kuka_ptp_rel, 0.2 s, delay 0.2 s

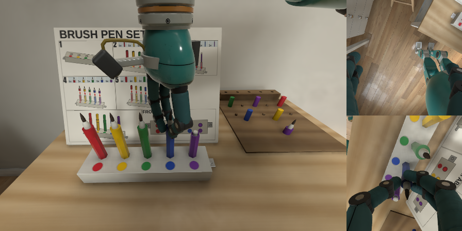R joints 70 46 -61 120 78 -97 81, 348 -100 125, -1 -1 -100, 100 8 -1, 8, tips 0 -13 145, 12 7 145, -12 17 147. L joints 6 129 23 107 -47 94 -60, 313 358 418, 0 -1 -100, 1 -100 1, 126, tips 0 75 145, 12 -74 147, -12 -74 147. Torso joints 486. Base. Head -24 37. Camera 188 -35 278, 73 -33 -60, -41 -91 0

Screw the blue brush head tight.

R: GRIP(24.0)
R: SET_thumb({thumb_x 0.0, thumb_y -5.6, thumb_z -0.1})
R: SET_index({index_x 0.0, index_y 9.6, index_z 1.5})
R: SET_middle({middle_x 0.0, middle_y 4.7, middle_z 0.0})
